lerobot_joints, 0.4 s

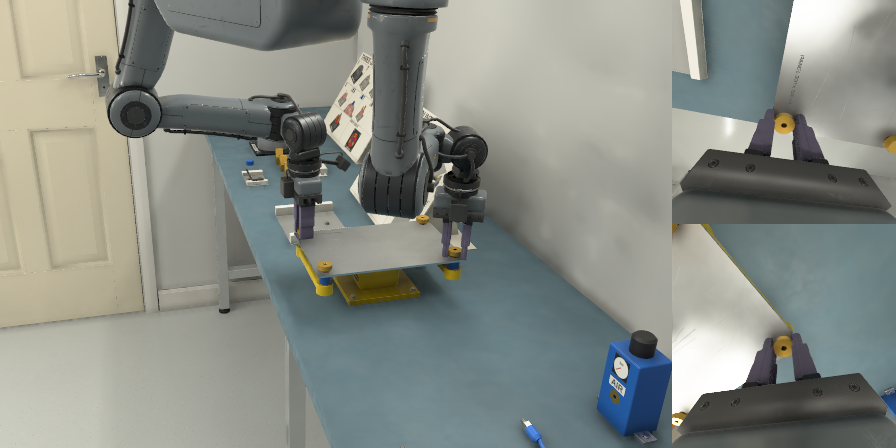R joints -2 1 -30 92 70 -90 107, 360 -146 110, 0 0 -100, 54 -84 0, 25. L joints -20 15 -22 111 -67 -84 -115, 208 126 110, 0 0 -100, -45 -89 0, 28. Torso joints 709. Base. Camera -693 -855 708, 65 64 -40, 71 -70 2
{"right_j1.pos": -2.1, "right_j2.pos": 0.8, "right_j3.pos": -29.6, "right_j4.pos": 92.1, "right_j5.pos": 69.9, "right_j6.pos": -89.7, "right_j7.pos": 106.8, "right_grip.pos": 26, "left_j1.pos": -19.6, "left_j2.pos": 15.0, "left_j3.pos": -22.0, "left_j4.pos": 111.3, "left_j5.pos": -66.7, "left_j6.pos": -83.6, "left_j7.pos": -114.6, "left_grip.pos": 30, "t1.pos": 708.8, "forward.pos": 0.0, "left.pos": 0.0, "turn_left.pos": 0.0}

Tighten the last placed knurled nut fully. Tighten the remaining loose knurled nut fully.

{"right_j1.pos": -2.1, "right_j2.pos": 0.8, "right_j3.pos": -29.7, "right_j4.pos": 92.1, "right_j5.pos": 70.1, "right_j6.pos": -89.7, "right_j7.pos": 107.0, "right_grip.pos": 39, "left_j1.pos": -19.6, "left_j2.pos": 15.0, "left_j3.pos": -22.0, "left_j4.pos": 111.3, "left_j5.pos": -66.9, "left_j6.pos": -83.6, "left_j7.pos": -114.8, "left_grip.pos": 39, "t1.pos": 708.8, "forward.pos": -0.1, "left.pos": 0.1, "turn_left.pos": 0.0}
